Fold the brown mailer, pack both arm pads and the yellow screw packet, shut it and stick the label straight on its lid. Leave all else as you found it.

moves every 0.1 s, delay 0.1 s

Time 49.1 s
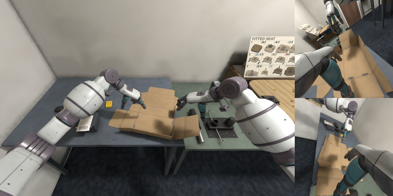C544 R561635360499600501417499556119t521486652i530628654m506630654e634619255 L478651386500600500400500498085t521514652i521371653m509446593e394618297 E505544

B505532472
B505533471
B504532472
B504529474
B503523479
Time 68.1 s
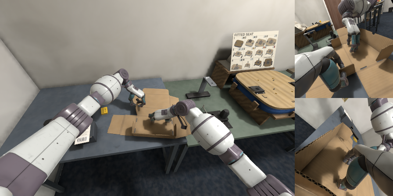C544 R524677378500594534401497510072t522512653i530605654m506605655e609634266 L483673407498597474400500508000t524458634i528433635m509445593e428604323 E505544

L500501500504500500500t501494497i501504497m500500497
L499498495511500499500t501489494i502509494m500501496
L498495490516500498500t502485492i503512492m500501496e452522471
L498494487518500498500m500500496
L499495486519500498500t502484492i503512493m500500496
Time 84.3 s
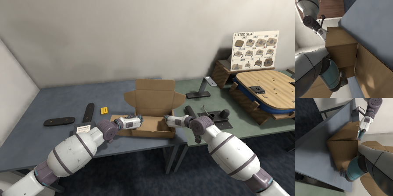C544 R545676379506566575400501507005t524548652i529574652m506573653e624635243 L481671383507544589400500508000t524456633i528437634m509444579e378633254 E505544

Ri500498499
hold
Rt499510497i500499500m500497499
R497511498t498508498i500500501m500498500
R496512497t498507498i500501501
R495513497511498500500t498507498
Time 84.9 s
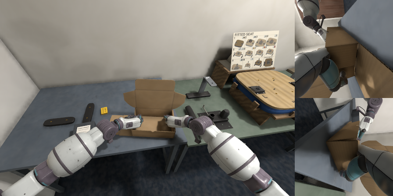C544 R544675379506566575400501507006t524547653i530574653m505573654e623635243 L481671383507545589400500508000t524456633i528437634m509444579e378633254 E505544

R495514497t499507498i500502500
R496514497510498499500t499506498m501499500
hold
R497513498
hold
Rm500501500
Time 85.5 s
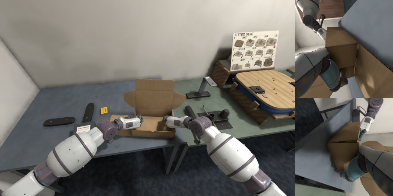C544 R544676379506566575400501507009t522544653i530576653m506572654e623636242 L481671383507545589400500508000t524456633i528437634m509444579e378633254 E505544

hold
Ri500501500
Rt500507498
hold
hold
hold
hold
hold
hold
Lt504486494
hold
hold
hold
hold
hold
hold
hold
hold
hold
hold
hold
hold
hold
hold
hold
hold
hold
hold
Rt500507498
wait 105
Rt501512496i500497499m500498499 Lt502491497i502510493
Rt502524491i500490497m500494497 Lt501498499i501503498
Rt504535485i500482494m500491496 Lt500501500i500499500
Rt504534485
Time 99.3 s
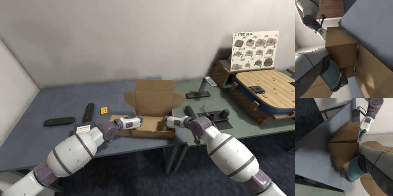C544 R544676379506565575400501507006t522545653i530573652m506571653e622636242 L481671383507544589400500508000t525456633i529437634m509444579e378633254 E505544

Rt504534485m500492497 Lt500501500
Lt500501500i499499500
Ri499488495 Lt500504500i499496500
Lt500508500i498488500m500501505
Lt500511501i498486500m500502509
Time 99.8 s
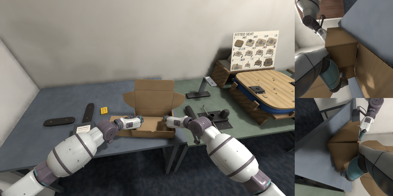C544 R543676379506565575400501508003t522547653i530571652m506571653e622636242 L481671382507544589400500508000t524459633i528434634m509444579e378633254 E505544

Lt500511502i498486501m500502509
Lt500506500m500500507
Lt500501499m500498507
L499502503t500498499m500499507
L498491501i500499500m500499507
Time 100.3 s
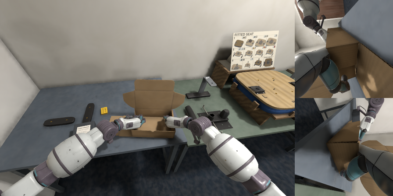C544 R543676379507565575400501507003t522547653i530571652m506571653e622636242 L482670382507544590400500508019t524470634i526417635m509445587e378633254 E505544

L497480499498500500500t500498500m500500507
L493473498494501500500m500501504
L488472497489501499500m500501500e480479513
L481474499483502498500m500501497e474468521
L476477500477503498500e471459528
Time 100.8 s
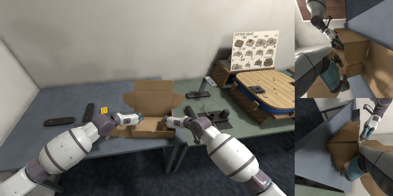C544 R543676378506565575400501507003t522548653i530571652m506572653e623636242 L479660380508551586400501509017t524468633i526416635m509445596e373628255 E505544

L471476503473504498500e473455532
L469478502470504498500
L469478502469504498500
L473480503473503498500
L485488503484502499500
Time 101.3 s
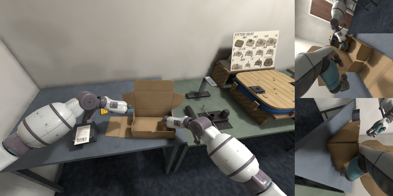C544 R543676378506565576400501507003t522548653i530571652m506572653e623635242 L464648378515583554401510512016t524468633i526416635m509446593e361608270 E505544

L495497502
hold
L500501501499500500500
hold
hold
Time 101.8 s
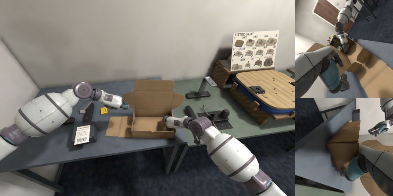C544 R543676378506565575400501507003t522548653i530571652m506572653e623635242 L460645378516590541402513512016t524468633i526416635m509446593e361605273 E505544

hold
hold
L501500501
hold
hold
L501501501
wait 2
Lt500501502i500498503m500500501
